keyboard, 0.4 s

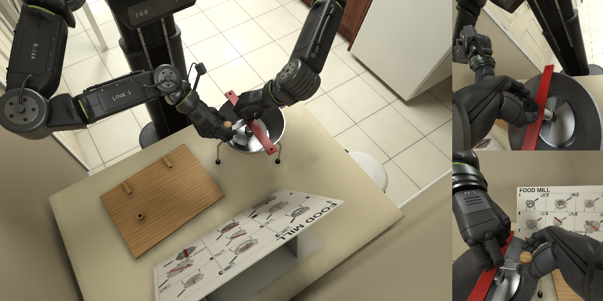R -2 674 432, 63 75 21, 31 0 -95, 28, tips 12 19 104, 20 60 106, 5 60 105, -9 34 55, -18 33 50. L 56 675 470, 0 100 0, 98 0 -21, 21, tips 12 -23 104, 20 -56 105, 6 -56 106, -8 -36 47, -18 -35 43. Base. Camera 857, -1 88 47, 100 1 0

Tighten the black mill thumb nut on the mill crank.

R> x1 L> f1 s1 q24 l1 z4 thumb 0 16 4 index 1 -9 2 middle 0 -11 3 ring 0 1 0
